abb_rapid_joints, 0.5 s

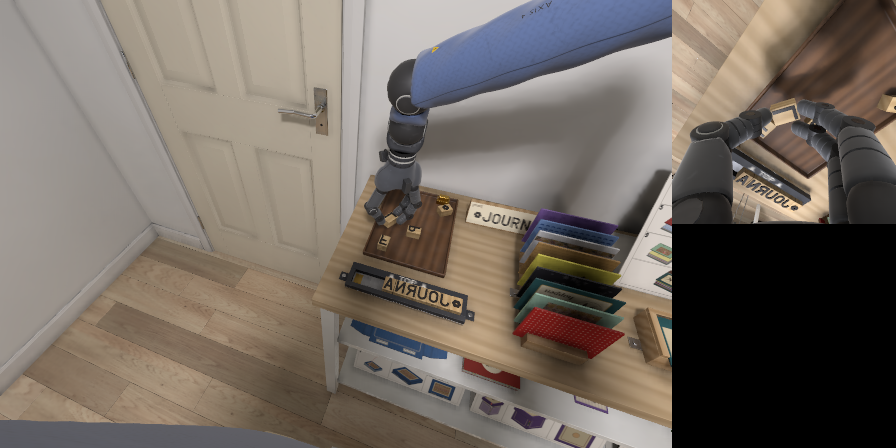R joints 114 -1 -126 97 -51 19 -127, 715 151 67, 0 1 -100, 69 -72 0, 28, tips 0 -27 176, 15 26 178, -15 21 177. Torso joints 670. Base. Camera 130 32 665, 61 29 -73, 43 -90 0
MoveAbsJ [113.6,-0.6,-126.0,96.9,-51.3,18.9,-126.9], vmax, fine, tool0;
g_MoveTo 28.1;
Set_thumb [0.0,-27.0,176.3];
Set_index [15.2,25.9,178.2];
Set_middle [-15.2,21.2,176.9];
Set_torso [669.7];
Set_base [0.0,0.0,0.0];

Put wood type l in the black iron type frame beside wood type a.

MoveAbsJ [111.6,2.6,-119.9,102.5,-57.6,15.0,-89.9], vmax, fine, tool0;
g_MoveTo 12.7;
Set_thumb [0.0,-23.2,175.2];
Set_index [15.2,20.9,176.6];
Set_middle [-15.2,21.1,176.8];
